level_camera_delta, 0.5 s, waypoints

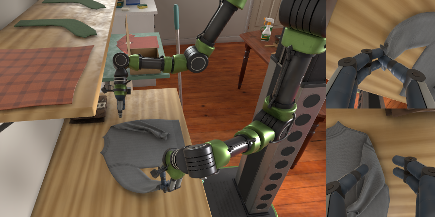R -210 702 885, -11 99 -1, -10 0 99, 40, tips 0 -29 145, 12 28 146, -12 28 146. L 2 680 461, -24 97 4, -50 -16 85, 0, tips 0 6 145, 12 -4 146, -12 -5 146. Base. Camera 784, 0 61 79, 100 1 0

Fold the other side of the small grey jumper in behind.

R500500500501499500499t500499500i500500500m500500500 L500460560489527519500t500471480i500524487m500523487 B500500500
